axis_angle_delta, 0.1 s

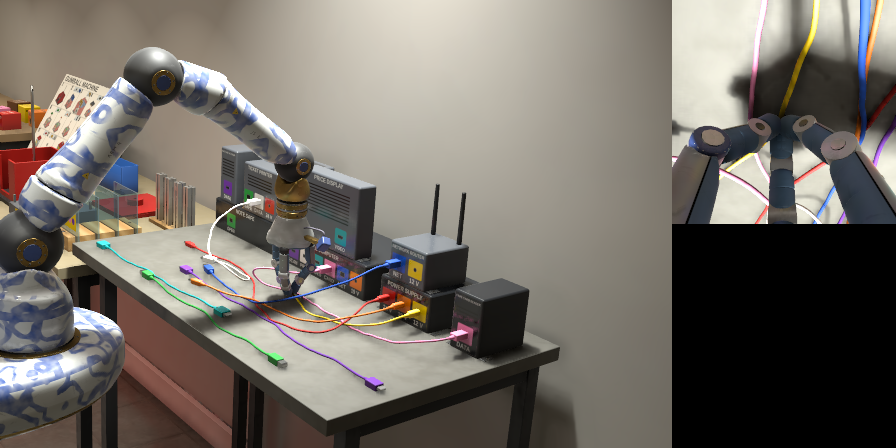R 551 -42 29, 3 4 -100, -93 36 -1, 0, tips 0 -11 147, 5 1 148, -5 1 148. Base. Camera -424 -1419 653, 59 75 -28, 80 -60 6

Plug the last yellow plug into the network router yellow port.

position: 0.2 0.8 -0.3; rotation: 0.58 0.40 0.71 0.7; gripper: 2.8; thumb: 0.0 2.1 -1.3; index: -2.9 -1.4 -2.3; middle: 2.9 -1.5 -2.3
base: 0.0 0.0 0.0
